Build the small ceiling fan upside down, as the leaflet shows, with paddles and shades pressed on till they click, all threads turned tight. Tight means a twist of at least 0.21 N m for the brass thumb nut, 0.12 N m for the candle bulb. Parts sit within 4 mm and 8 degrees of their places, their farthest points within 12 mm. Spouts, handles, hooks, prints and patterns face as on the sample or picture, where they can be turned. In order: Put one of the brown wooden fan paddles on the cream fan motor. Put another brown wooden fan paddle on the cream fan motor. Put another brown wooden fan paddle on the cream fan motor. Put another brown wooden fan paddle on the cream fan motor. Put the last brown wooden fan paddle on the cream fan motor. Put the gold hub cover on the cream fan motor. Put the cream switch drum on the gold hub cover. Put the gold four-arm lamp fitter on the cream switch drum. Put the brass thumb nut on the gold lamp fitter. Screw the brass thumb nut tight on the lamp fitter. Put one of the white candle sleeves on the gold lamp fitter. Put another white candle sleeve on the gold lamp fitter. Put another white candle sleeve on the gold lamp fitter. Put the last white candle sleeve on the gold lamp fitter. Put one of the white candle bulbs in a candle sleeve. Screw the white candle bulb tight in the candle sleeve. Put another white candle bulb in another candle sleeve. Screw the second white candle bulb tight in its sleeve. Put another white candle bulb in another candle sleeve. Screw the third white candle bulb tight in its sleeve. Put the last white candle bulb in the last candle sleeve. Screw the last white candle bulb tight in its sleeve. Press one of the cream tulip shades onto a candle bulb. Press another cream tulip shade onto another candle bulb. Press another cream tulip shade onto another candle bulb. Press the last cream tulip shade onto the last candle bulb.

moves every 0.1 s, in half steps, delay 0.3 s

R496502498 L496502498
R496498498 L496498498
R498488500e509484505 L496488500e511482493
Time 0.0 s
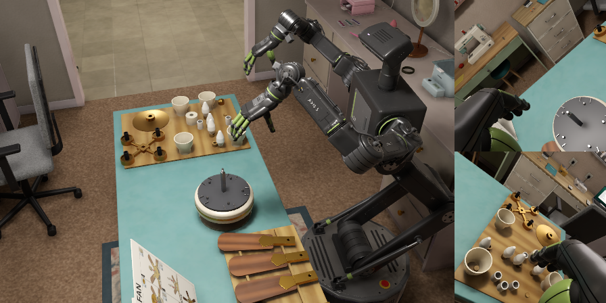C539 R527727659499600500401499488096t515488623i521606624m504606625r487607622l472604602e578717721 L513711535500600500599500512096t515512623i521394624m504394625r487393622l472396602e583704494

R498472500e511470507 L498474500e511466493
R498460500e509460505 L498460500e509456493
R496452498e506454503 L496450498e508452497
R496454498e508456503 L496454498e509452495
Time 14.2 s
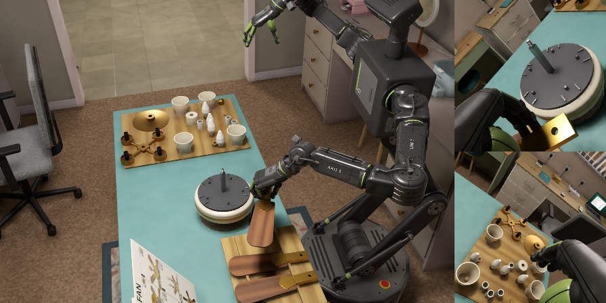C539 R527696659499600500401499488096t515488623i521606624m504606625r487607622l472604602e578686721 L522763519501600503600500493023t514473624i524435625m505434625r491459558l480462554e607713472

L488508517498460500500
L488508517498462500500
L488506517498462500500
L488506517498462498500
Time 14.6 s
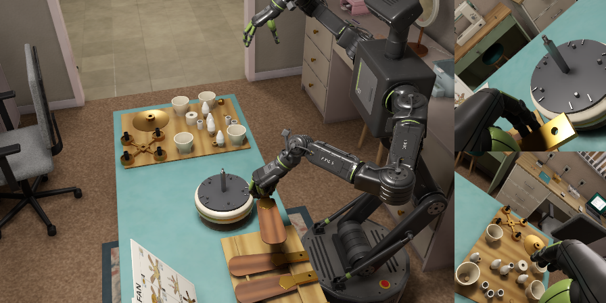C539 R527696659499600500401499488096t515488623i521606624m504606625r487607622l472604602e578686721 L521764523500600502597500522023t514473624i524435625m505434625r491459558l480462554e600715475

L488508515498462498500
L488510515498462498500e461502526
L490508517498460500500e463500524
L488508517498460500500
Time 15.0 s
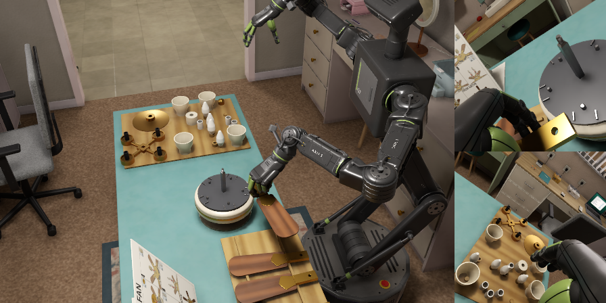C539 R527696659499600500401499488096t515488623i521606624m504606625r487607622l472604602e578686721 L519765526500600501587500549023t514473624i524435625m505434625r491459558l480462554e590717481

L488508517498462498500
L488508517498462498500
L488508515498462498500
L488510515498462498500e468502533
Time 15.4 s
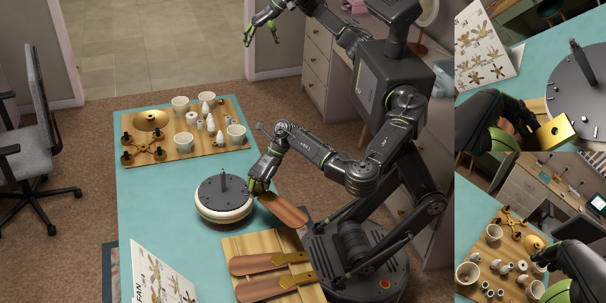C539 R527696659499600500401499488096t515488623i521606624m504606625r487607622l472604602e578687721 L517766530500600500572500570023t514473624i524435625m505434625r491459558l480462554e583718486

L490510517500462498500e468488533
L490508517498462498500e468478533
L488506515498462498500e470470531
L488508515500462498500e472468531
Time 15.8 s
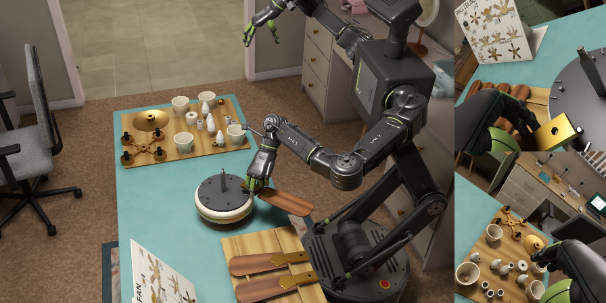C539 R527696659499600500401499488096t515488623i521606624m504606625r487607622l472604602e578686721 L515768534501600500545500589023t514473624i524435625m505434625r491459558l480462554e572719497

L488508515500464498500e474476533
L488508513500466498500e479480530
L493506507500480498500
L496502502500494498500
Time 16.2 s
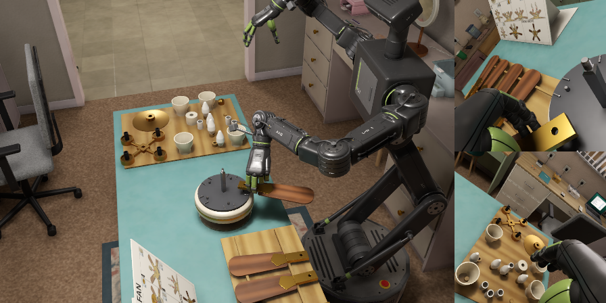C539 R527696659499600500401499488096t515488623i521606624m504606625r487607622l472604602e578686721 L514769537502600500521500598023t514473624i524435625m505434625r491459558l480462554e567715504

hold
hold
hold
hold
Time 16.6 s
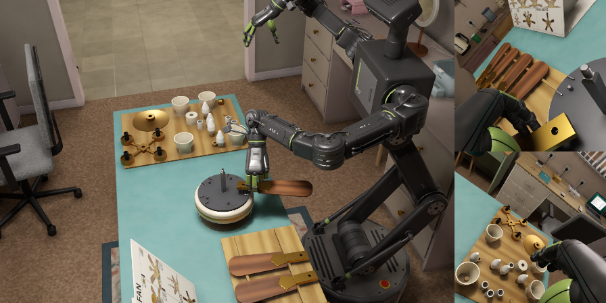C539 R527696659499600500401499488096t515488623i521606624m504606625r487607622l472604602e578687721 L513769538503600500509500600023t514473624i524435625m505434625r491459558l480462554e563713509

L496504502500494498500
L494504503500488498500e498490504
L494504503
L496502502500496500500
hold
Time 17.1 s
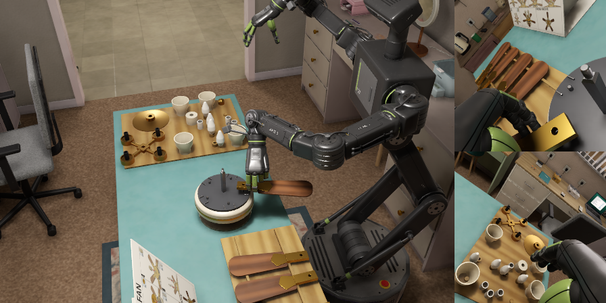C539 R527696659499600500401499488096t515488623i521606624m504606625r487607622l472604602e578687721 L513769538503600500507500600023t514473624i524435625m505434625r491459558l480462554e563713509

L496502498
L496504498
L494514499501502494500e500492498
L492522501499502490500e497494506
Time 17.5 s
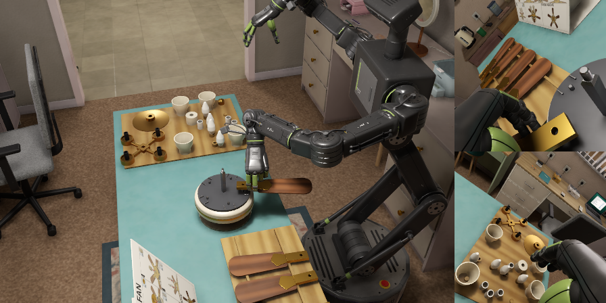C539 R527696659499600500401499488096t515488623i521606624m504606625r487607622l472604602e578687721 L513769539503600500503500600023t514473624i524435625m505434625r491459558l480462554e562712511

L492522501e495494508
L494520501500500496500e502492496
L496512500e505494491
L498504498e505492489
